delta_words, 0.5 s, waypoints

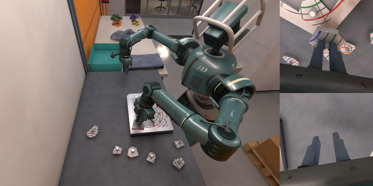R -69 569 840, -1 100 -1, -49 1 87, 26. L 30 582 417, -21 97 -12, 49 0 -87, 13. Base. Camera 693, 4 68 74, 100 -6 0

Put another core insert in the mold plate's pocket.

R right 0 L right 63 down 8 away 53 ccw 7 close 13 B500500500
